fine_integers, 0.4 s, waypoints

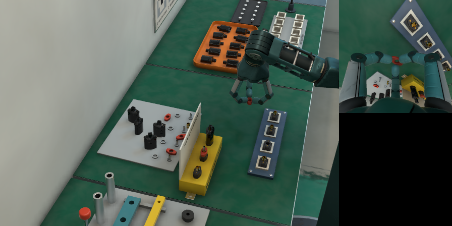R 260 152 71, 0 1 -100, -87 50 1, 18, tips 0 -17 136, 15 9 137, -14 8 137. Base. Camera -737 895 979, 71 -34 -62, -43 -90 0
25984,15249,7137,-15704,27176,196,1770,0,-1731,13611,1540,889,13664,-1417,818,13676,0,0,0

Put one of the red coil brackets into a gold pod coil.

22790,8633,5240,-12901,28693,196,262,0,-1617,13514,1153,597,13383,-1029,625,13438,12,-2,5
